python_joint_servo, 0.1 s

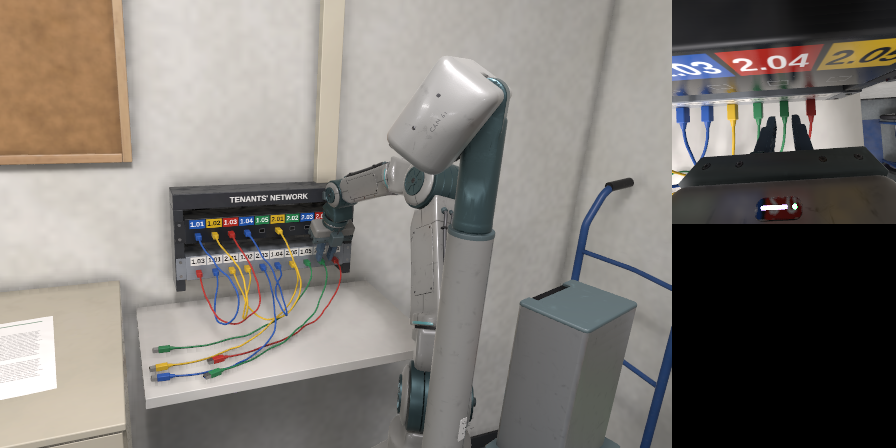R joints 45 28 35 89 -21 44 10, 647 -209 148, 41 -11 -90, -25 -97 0, 22. Torso joints 373. Base. Camera -416 627 660, 74 -61 -30, -62 -78 5
arm.servo_j([0.790, 0.488, 0.608, 1.550, -0.369, 0.760, 0.172])
arm.gripper.move(0.022)
torso.move(0.373)
base.move(0.000, 0.000, 0.000)

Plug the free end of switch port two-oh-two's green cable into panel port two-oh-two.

arm.servo_j([0.995, 0.366, 0.766, 1.728, -0.218, 0.721, -0.116])
